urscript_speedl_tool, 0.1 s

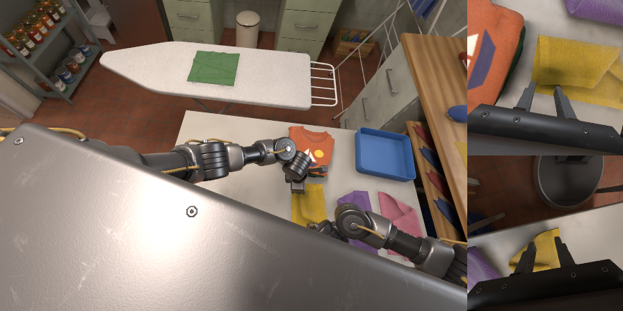R 253 790 47, 0 100 5, -99 -1 15, 37. L 266 792 246, 31 95 -4, -15 0 -99, 37. Base. Camera 1619, 0 90 44, 100 0 0

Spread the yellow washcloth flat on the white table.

speedl(in_tool([0.001, 0.005, 0.011, 0.00, 0.00, 0.00]), a=5) # right
rq_move(168) # right
speedl(in_tool([-0.001, -0.002, 0.013, 0.00, 0.00, 0.00]), a=5) # left
rq_move(169) # left
set_base([0.000, 0.000, 0.00])
